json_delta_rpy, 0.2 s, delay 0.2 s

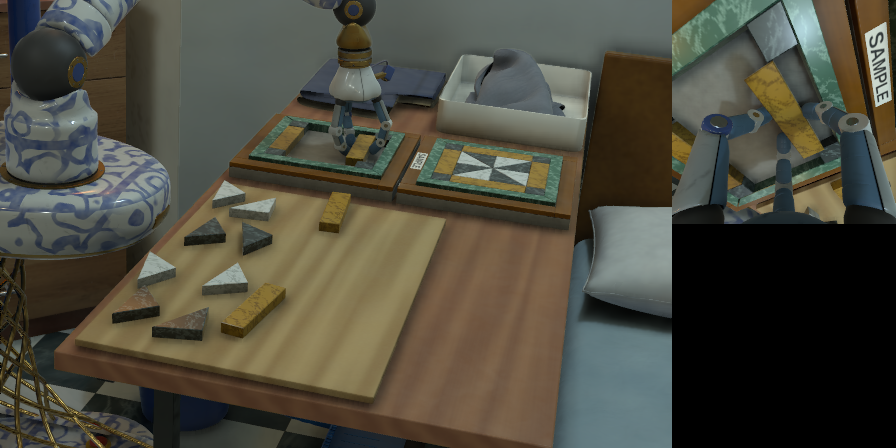R 467 362 41, 9 0 -100, 52 -85 5, 35, tips 0 -23 145, 27 15 147, -20 11 145. Base. Camera 831 -1498 723, -19 90 -40, 97 24 7

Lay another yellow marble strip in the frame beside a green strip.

{"arm": {"position": {"x": -0.1, "y": 0.1, "z": -1.2}, "grip": 0.27, "thumb": {"thumb_x": 0.0, "thumb_y": -2.0, "thumb_z": 0.0}, "index": {"index_x": 3.1, "index_y": 3.1, "index_z": 0.1}, "middle": {"middle_x": -3.0, "middle_y": 1.0, "middle_z": 0.0}}}
